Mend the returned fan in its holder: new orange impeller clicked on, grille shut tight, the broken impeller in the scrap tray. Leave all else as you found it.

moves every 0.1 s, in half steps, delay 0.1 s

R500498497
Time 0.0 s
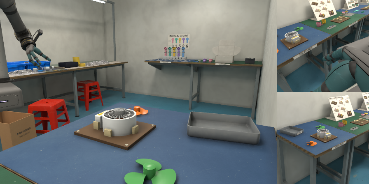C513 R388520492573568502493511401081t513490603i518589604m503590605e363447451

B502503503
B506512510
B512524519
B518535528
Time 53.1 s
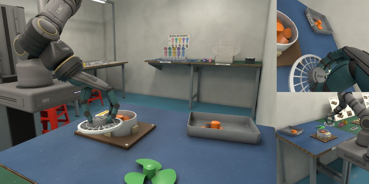C513 R478541363509599489599493515029t513518604i520559605m505560605e440465430

R519482597472432485500
R521490601483426497500i498490497
R524496598500428514500
R525502591513430529500
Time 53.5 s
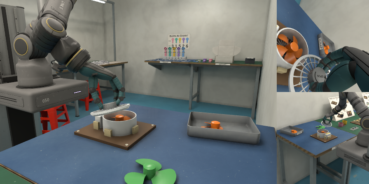C513 R481538379523595480585490552028t513518604i520558605m506560605e437457438

R525506583521436540500
R523510574524442543500
R517522556520458536500
R509532536513472523500
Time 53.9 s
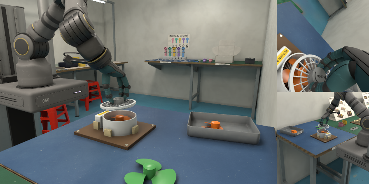C513 R485539393508600496563499578028t513518604i520558605m506560605e441460439

R504528519507486513500
hold
R500506503501498501500
hold
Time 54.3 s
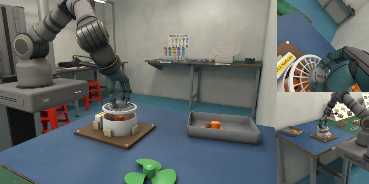C513 R486543397500600500555500583028t513518604i520558605m506560605e444465438

hold
hold
hold
R499506496500466500500t502522493m499489496
R499512496500430500500t502523493i499489497
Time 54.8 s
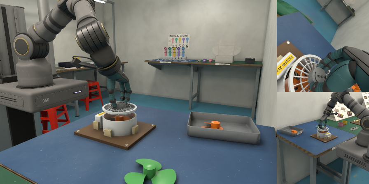C513 R486544397500600501555500583028t513518604i520558605m506560605e444466438

R499516496500394500500
R497516497500382500500t502523493
R497516497500402500500i498489497
R499516499501436499500
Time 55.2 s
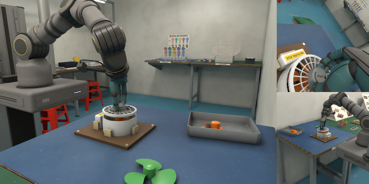C513 R485546396500600500510500599028t513518604i521558605m505560605e447474433

R499512499500468500500
R500508500500490500500
R500504500500514500500
R500502500500536500500
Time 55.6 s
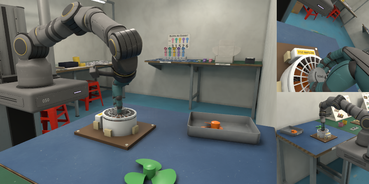C513 R485548396500600500482500598028t513519604i520558605m505560605e449479431

R500500500500566500500e495470515
R500500500500588500500
R500500500500604500500
R500500500500610500500
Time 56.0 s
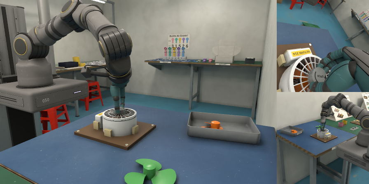C513 R485548396500600500512500599028t514519604i520558605m505560605e448475433

R500500500501612501500
R501500499501610501500
R501500499501610501500
R501500499500610500500
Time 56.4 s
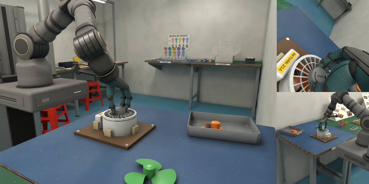C513 R485548396500600500568500574028t514519604i520558605m505560605e445466439

R501500499500612500500
R501500499500612500500e472454567
R501500499500612500500t500523493
R501500499500610500500
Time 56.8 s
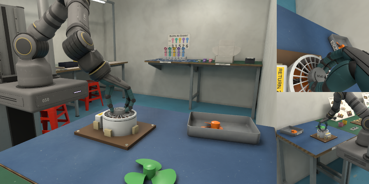C513 R486548396500600500598500520028t514518604i520558605m505559605e441457449

R501500499500610500500
R501500499500608500500e479482563
R501500499499594501500
R501500499499574501500t500518495i499492498m500491497
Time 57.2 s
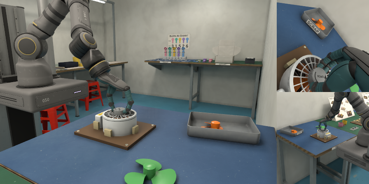C513 R486549396500600501591500458028t513518604i520558605m505559605e436452459

R500500497499546501500t500506499i500497499m500497499
R499500496t501499500i500501500m500500501
R499500496500508500500t501499500i500501500m500501500
Rt501498500i500502500m500501500
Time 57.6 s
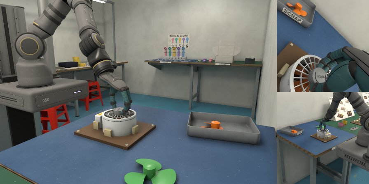C513 R486549396500600500572500431030t512517604i521559605m505561605e435451464

R500494497t500498500i500502500m500502499
R500490497500496500500t500495500i499506500m500505500
R499486499500476500500t500494500i499508500m500507500
R500486500500450500500m500505500
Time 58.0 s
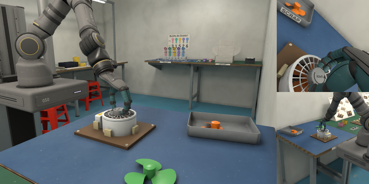C513 R486548396500600501572500430036t513514604i520562605m505563605e435451464

R500490500500414500500i500503500
R501494499500384500500t500499500e519516438
R502496496500364497500
R500498497501354499500
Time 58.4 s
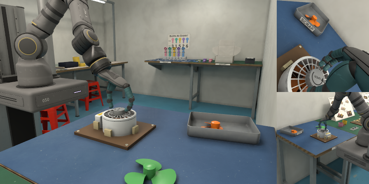C513 R486546396499600500593501463046t513510604i520568605m505568605e435450458

R497498497501352499500
R496500498503350500500
R494500500503350500500
R494502500503350500500e539584428
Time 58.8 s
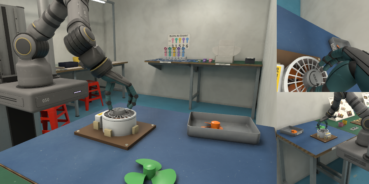C513 R486546396500600499590501543047t513509604i520568605m505568605e441458445

R496502498503352500500
R496502498503356500500
R497506500503376500500
R497510500501404501500t500503500i500497500m500498500
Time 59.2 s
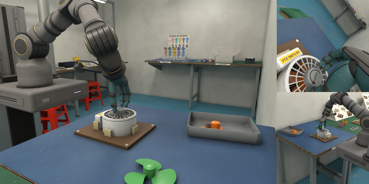C513 R486546396500600500527500596047t513509604i520568605m505568605e447471434

R499512499501440501500t500506500i500495500m500495500
R499512499500470500500i500495500
Rt500505500i500495500m501495500
R500504500t500504500i500495500m501496500
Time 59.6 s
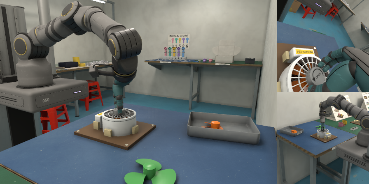C513 R486548396500600501484499599038t513514604i520564605m505564605e449479431

Rt500504500i500495500m500496500
Rt500504500i500501500m500495500
Rt499500500i500499500m499500500
Rt500509498i499495499m500497499
Rt501517496i499490498m500493498
Rm500492498
Rt501517496i499490498m500492498
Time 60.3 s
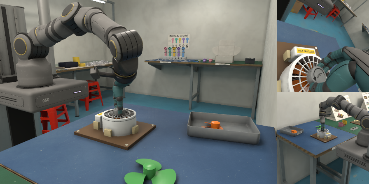C513 R486549396500600500483500599029t513518604i520560605m505559605e449480431

R499500499500502500500
R499500499500516500500
R499500499500532500500t502517496
R500500500500558500500
R500500500500578500500
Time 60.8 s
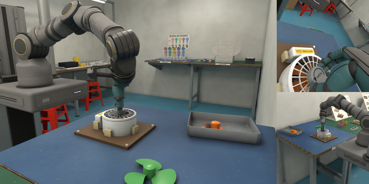C513 R486549396500600500494500600029t512518604i520560605m506559605e449479431

R500500500500590500500
R499500499500596500500
R499500499501598501500t503520495i499489498m499492497
R499500499501598501500t503522493i498488497m499490496
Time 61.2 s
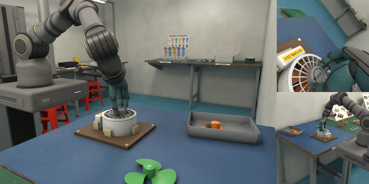C513 R486549396500600500549500587029t512518604i520560605m505559605e446469435

R499500499501598501500t503524492i498487496m499489496
R500500500500598500500
R499500501500598500500i499487497
R499500501500598500500m500490497e477454557
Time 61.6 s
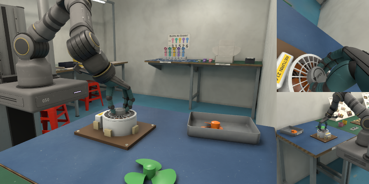C513 R486549396500600500584500554028t512518604i520559605m505558605e443462440

R499500501500598500500
R500500500500598500500
R500500500500598500500
R500500500499598501500
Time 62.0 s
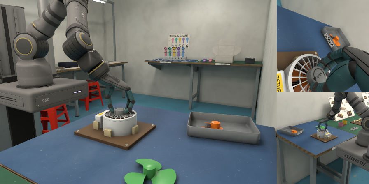C513 R486549396500600501600500501028t512518604i521559605m505559605e439455449

R500500500500598503500e478478559
R500500500499596501500
R500500500500584500500t506524493m500489496
R501500499500566500500
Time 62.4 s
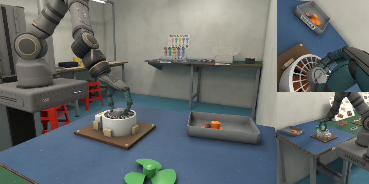C513 R486549396500600501586500449028t509519604i521558605m505559605e435451458

R501500499500540500500t509524493
hold
R501500499499508501500
Rt511524493i497488497
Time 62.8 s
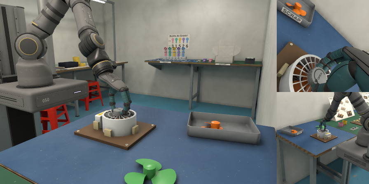C513 R486549396500600501572500431028t508519604i521558605m506560605e434450461

hold
hold
Rt512525492
R500500500500508500500
R500500500500522500500
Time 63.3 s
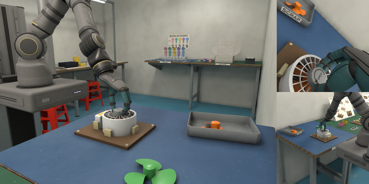C513 R486549396500600500572500431028t509518604i521558605m506559605e434450462

R500500500500526500500t513525492i497488496
R499500499500520500500
R499500499t515525492
hold
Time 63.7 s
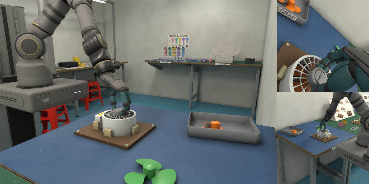C513 R486549396500600500564500423028t508518604i520558605m506560605e435451464

hold
R499500499500504500500t517526492i498489497
hold
hold
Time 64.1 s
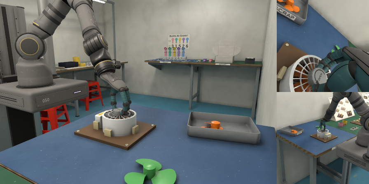C513 R486549396500600500564500423028t508518604i520558605m506560605e435451464

hold
Rt513520495i498491498m499490497
R499498499t505507499i499497499m499497499
Rt500499500i500501500m500501500
R499496499500500500500t500499500m500501500
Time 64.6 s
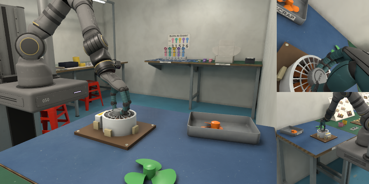C513 R486549396500600500564500423029t508518604i521558605m506560605e435451465

R499480499500488500500t500499500i500502500m500502500
R497460500499472499500t501498500i500502500m500502500
R500440508493452496500t501494500i500506500m500505500
R504432519486438491500t503490500i500511500m500510500
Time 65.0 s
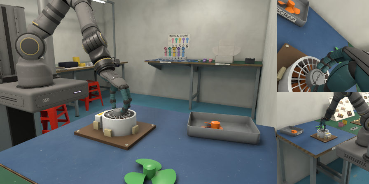C513 R486546396500600500568500426033t508516604i521560605m506563606e433449464

R506434530481428485500t503488500i499514500m500513500
R507436534475424482500t503492500m499509500
R509440538472420479500
R509442538471420478500
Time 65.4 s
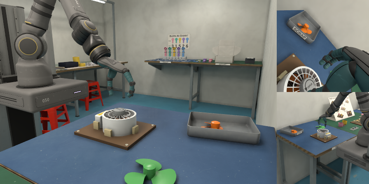C513 R487535400508599492589490456058t511504604i520574605m506575606e419441457

R509446538472422479500
R507448534474426481500t501500500
R506458530479438484500
R505468523485452487500
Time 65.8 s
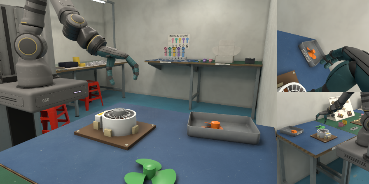C513 R489525407527595483596474506060t512503604i520576605m505576606e409438454

R502480514490470493500
hold
R500496500499494499500
hold
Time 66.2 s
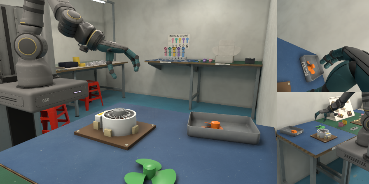C513 R490522410534593483593471524060t513503604i520576605m505576606e408438454

hold
R500500500
hold
hold
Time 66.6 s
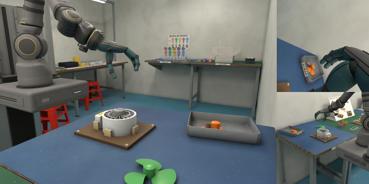C513 R490522409534592483592470525060t513503604i520576605m505576606e408438454

hold
hold
hold
hold
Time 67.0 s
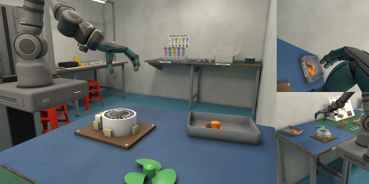C513 R490522410534592483592470525060t513503604i520576605m505576606e408438454

hold
hold
hold
hold
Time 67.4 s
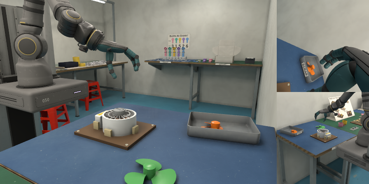C513 R490522410534592483592470525060t513503604i520576605m505576606e408438454

done
